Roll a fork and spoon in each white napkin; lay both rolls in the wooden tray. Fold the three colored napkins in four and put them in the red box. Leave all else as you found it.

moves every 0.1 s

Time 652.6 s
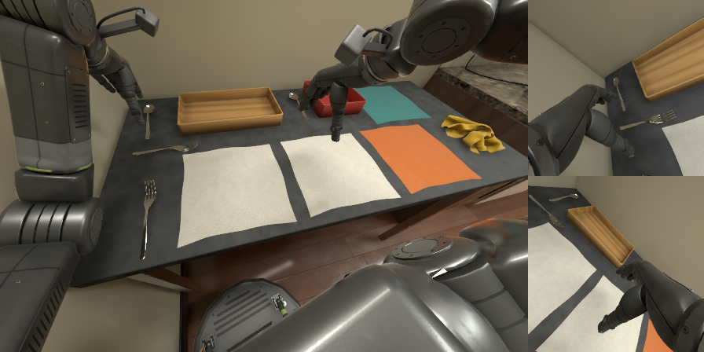C553 R535558333500600500456500590096t515488623i521606624m504606625r487607622l472604602e615503273 L431563345500600500544500410096t515512623i521394624m504394625r487393622l472396602e423574275 E474546

R499499499 L500499499
E490498
E466491
R500498498 E433483
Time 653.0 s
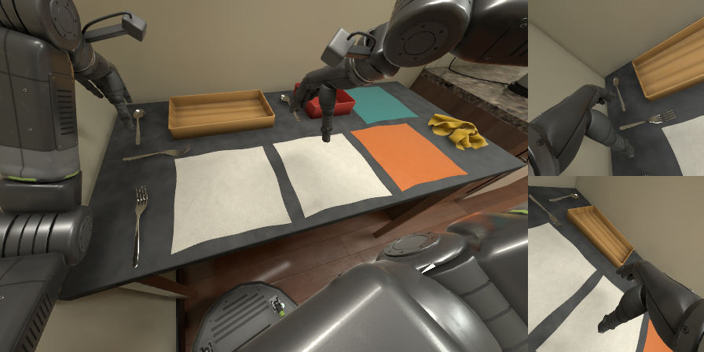C552 R527558335500600500449500586096t515488623i521606624m504606625r487607622l472604602e612503281 L422564339500600500551500414096t515512623i521394624m504394625r487393622l472396602e420574269 E469545

E401475
E381470
E376469
L500499498 E389472
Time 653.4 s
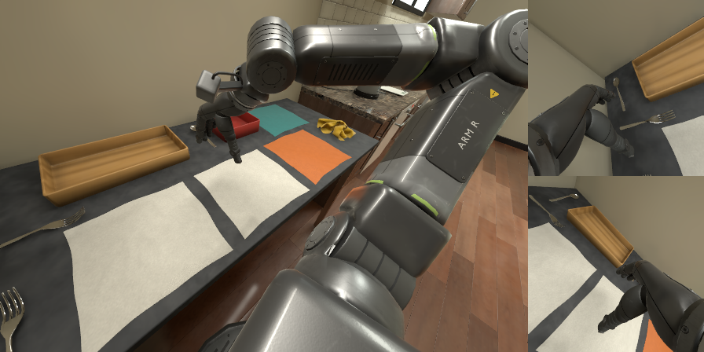C542 R475562333500600500414500552096t515488623i521606624m504606625r487607622l472604602e575507325 L380567287500600500586500448096t515512623i521394624m504394625r487393622l472396602e412578224 E441538

E417479
L500499498
hold
hold
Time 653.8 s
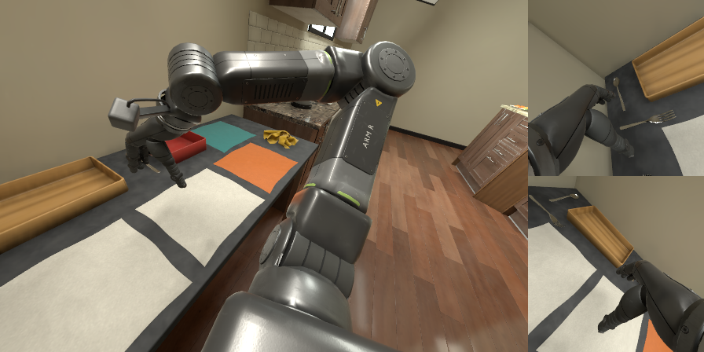C537 R453564324500600500405500532096t515488623i521606624m504606625r487607622l472604602e552509338 L370569258500600500595500468096t515512623i521394624m504394625r487393622l472396602e415580204 E429534

hold
hold
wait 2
B501498497
B505489485
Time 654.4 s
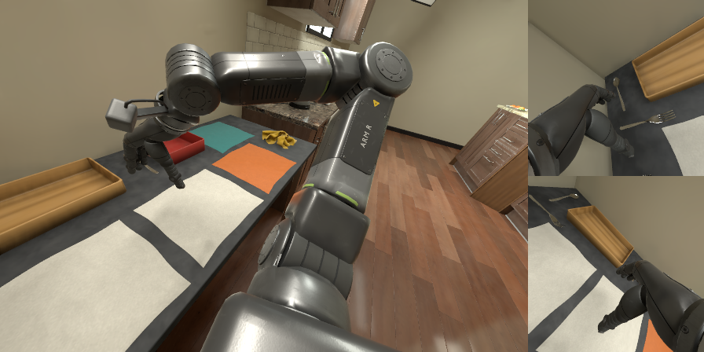C537 R452564324500600500405500531096t515488623i521606624m504606625r487607622l472604602e551509339 L370569257500600500595500469096t515512623i521394624m504394625r487393622l472396602e415580204 E428534

B511475467
B516464451
B517460445
B516462449
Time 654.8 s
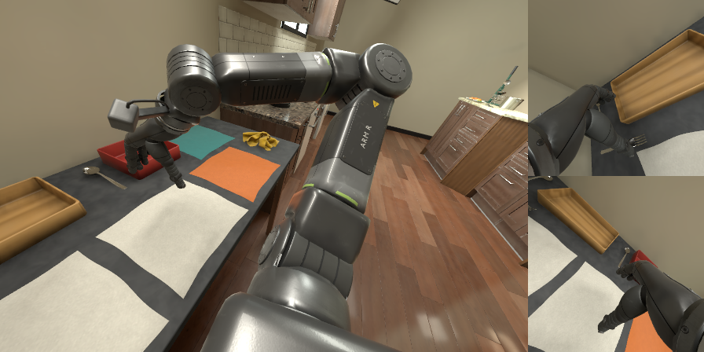C536 R452564325500600500405500531096t515488623i521606624m504606625r487607622l472604602e554509341 L370569258500600500595500469096t515512623i521394624m504394625r487393622l472396602e415580209 E428534

B512470461
B506486480
R501496491
hold
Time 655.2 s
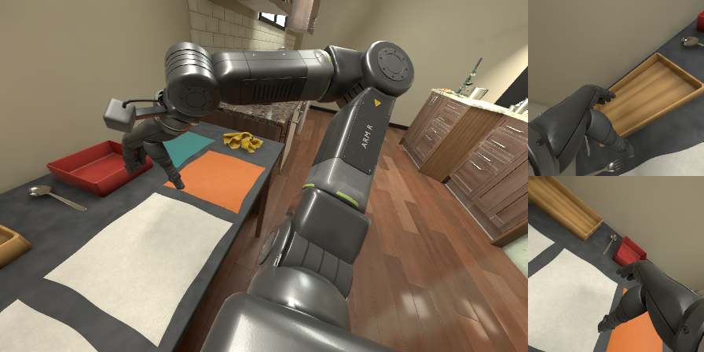C537 R452564322500600499405500531096t515488623i521606624m504606625r487607622l472604602e551508336 L370569256500600499595500469096t515512623i521394624m504394625r487393622l472396602e414580201 E428534

hold
hold
hold
hold
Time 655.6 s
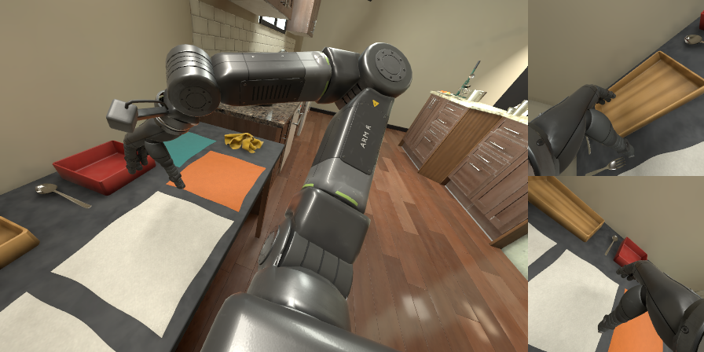C537 R452564324500600500405500531096t515488623i521606624m504606625r487607622l472604602e551509339 L370569258500600500595500469096t515512623i521394624m504394625r487393622l472396602e415580204 E428534

hold
hold
hold
hold
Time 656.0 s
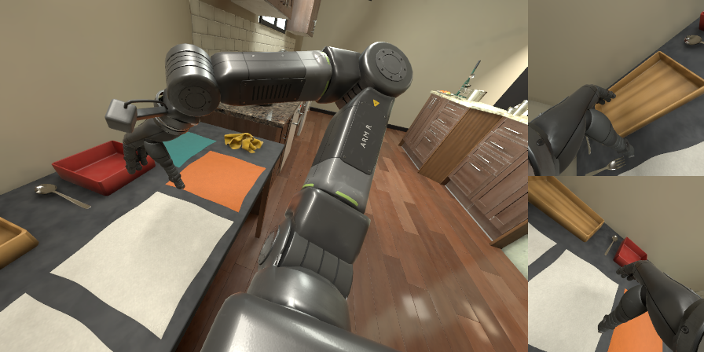C537 R452564324500600500405500531096t515488623i521606624m504606625r487607622l472604602e551509339 L370569257500600500595500469096t515512623i521394624m504394625r487393622l472396602e415580203 E428534

hold
E510502
E533504
E564508
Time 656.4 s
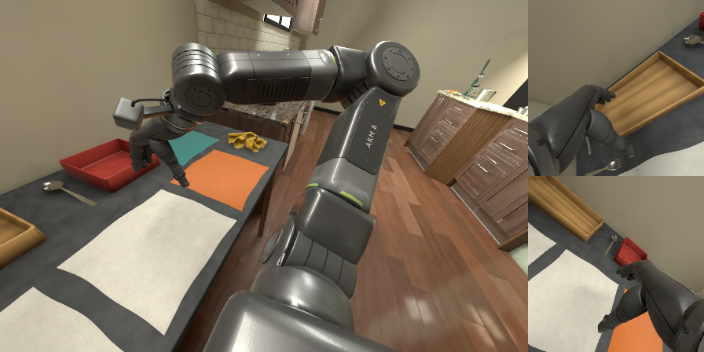C537 R456564326500600500406500535096t515488623i521606624m504606625r487607622l472604602e556509336 L372569263500600500594500465096t515512623i521394624m504394625r487393622l472396602e414579207 E431535

E597512
E625515
E643517
E651518
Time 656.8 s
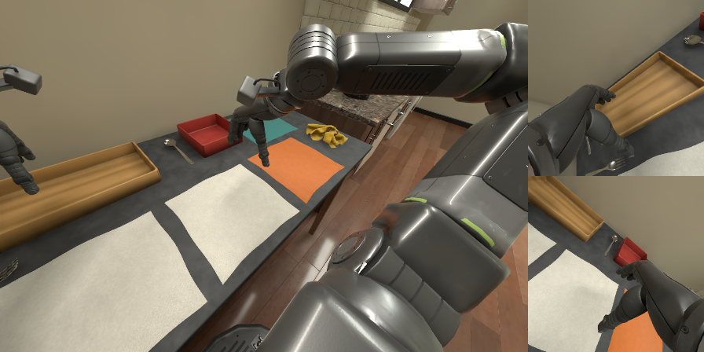C544 R507561336500600500433500575096t515488623i521606624m504606625r487607622l472604602e600506300 L403567320500600500567500425096t515512623i521394624m504394625r487393622l472396602e414577251 E458538

E646518
E631516
E606513
E573508
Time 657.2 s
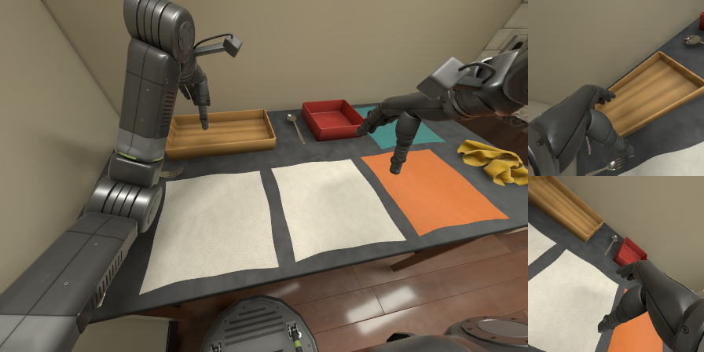C550 R562559320500600500481500598096t515488623i521606624m504606625r487607622l472604602e623504240 L463565359500600500519500402096t515512623i521394624m504394625r487393622l472396602e438575293 E489542

hold
hold
hold
hold
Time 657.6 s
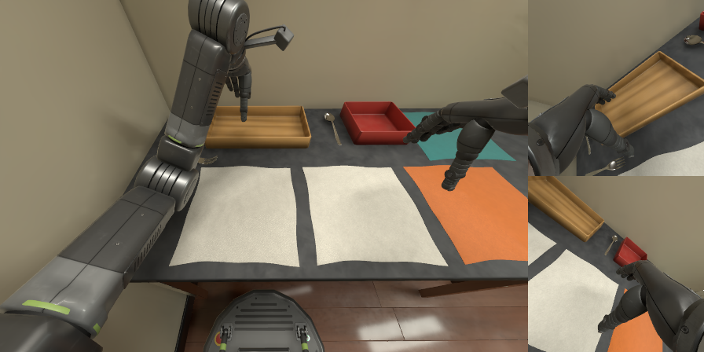C551 R578559307500600500499500600096t515488623i521606624m504606625r487607622l472604602e623504218 L488564364500600500501500400096t515512623i521394624m504394625r487393622l472396602e452575304 E500543

hold
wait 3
Li498500500m500512501r500507501l500501500
Li496500500m500543488r500533498l502518507
Li495500500m501558464r502561474l505549500
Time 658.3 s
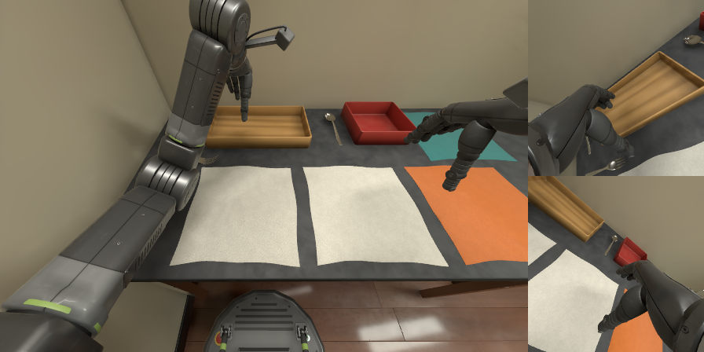C551 R578559307500600500500500600096t515488623i521606624m504606625r487607622l472604602e623504218 L489564364500600500500500400093t515512623i519395624m504413624r487407623l472401605e452575304 E500543

Lm502542455r502553453l507561474
Li498500500m502518467r504528453l505542452
Lm501504487r502506474l503514463
Lm500502493r500501492l500500482
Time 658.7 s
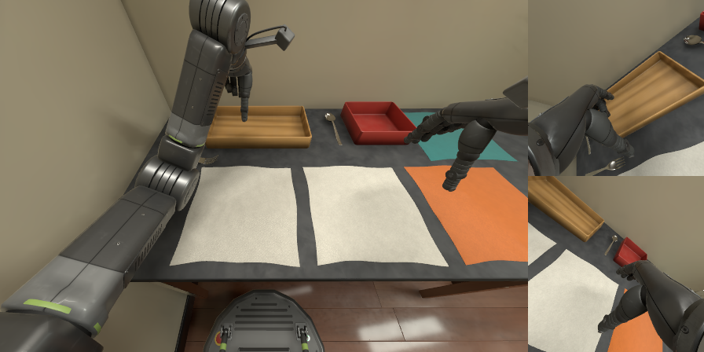C551 R578559307500600500500500600096t515488623i521606624m504606625r487607622l472604602e623504218 L489564364500600500500500400072t515512623i515395624m506457579r490460570l479462564e452575304 E500543

Lm500500495r500499495l500499494
L495499500500498500500t500495501i500505501
L488499503501494500500t500490502i500510502e489497502
L482499506501491499500t500488501i500512501r500500499e481494503
